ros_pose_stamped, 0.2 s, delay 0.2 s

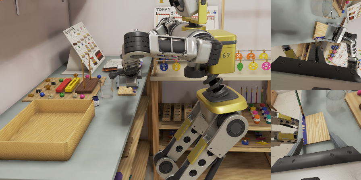R 300 -301 17, 13 73 -67, 98 -18 0, 89. L 297 -112 89, -13 -76 -64, -11 -63 77, 5. Base. Camera 506 1539 591, -13 -94 -31, -99 14 -4
right_pose: {position: {x: 0.2999, y: -0.3013, z: 0.0173}, orientation: {x: -0.702, y: -0.586, z: -0.312, w: 0.259}}
right_gripper: {position: 0.0888}
left_pose: {position: {x: 0.2975, y: -0.1121, z: 0.0885}, orientation: {x: 0.901, y: -0.078, z: -0.034, w: 0.425}}
left_gripper: {position: 0.0053}
base: {forward: 0.0000, left: 0.0000, turn_left: 0.000}

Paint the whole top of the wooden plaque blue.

right_pose: {position: {x: 0.3000, y: -0.3015, z: 0.0173}, orientation: {x: -0.701, y: -0.587, z: -0.311, w: 0.259}}
right_gripper: {position: 0.0789}
left_pose: {position: {x: 0.3006, y: -0.0928, z: 0.0883}, orientation: {x: 0.904, y: -0.078, z: -0.033, w: 0.420}}
left_gripper: {position: 0.0000}
base: {forward: -0.0002, left: 0.0000, turn_left: 0.000}
